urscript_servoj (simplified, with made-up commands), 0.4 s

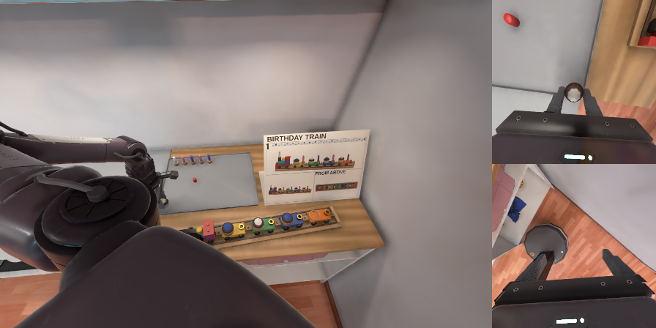R joints 26 121 -29 144 -68 17 133, 264 -360 272, 0 0 -100, 0 -100 0, 110. L joints 74 114 -117 103 -49 -2 38, 174 568 60, 0 0 -100, -62 -79 0, 36. Torso joints 772. Base. Head 42 48. Camera 110 55 722, 49 45 -74, 67 -74 0
right: servoj([0.4566, 2.1143, -0.5062, 2.5138, -1.1784, 0.2900, 2.3133])
right: rq_move(0)
left: servoj([1.2990, 1.9936, -2.0343, 1.7985, -0.8465, -0.0424, 0.6679])
left: rq_move(172)
set_torso([0.772])
set_base([0.000, 0.000, 0.0000])
set_head([0.7401, 0.8377])

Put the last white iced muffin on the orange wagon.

right: servoj([0.4531, 2.1116, -0.5022, 2.5120, -1.1804, 0.2896, 2.3143])
left: servoj([1.3421, 2.0291, -1.8512, 1.9913, -1.0840, -0.0980, 0.8283])
left: rq_move(177)
set_base([0.000, 0.000, -0.0003])
